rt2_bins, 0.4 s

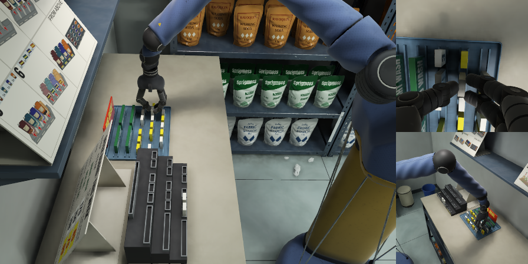R -75 -1017 74, 0 -1 -100, -33 94 -1, 8, tips 0 -16 176, 15 15 178, -15 14 178. Base. Camera 947 -506 1037, -69 -20 -70, -32 95 5

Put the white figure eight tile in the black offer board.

0 153 150 183 123 124 127 255 128 128 128 128 128 128 128 128 128 128 128 128
